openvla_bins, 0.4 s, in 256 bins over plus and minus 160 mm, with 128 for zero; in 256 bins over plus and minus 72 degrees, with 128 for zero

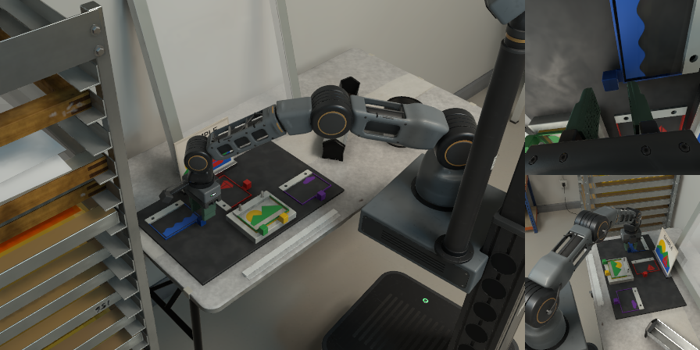R -158 92 1659, -1 76 65, -68 -48 56, 36. Base. Camera 1206, 1 -76 -65

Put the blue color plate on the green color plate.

128 142 139 129 129 128 0 128 128 128
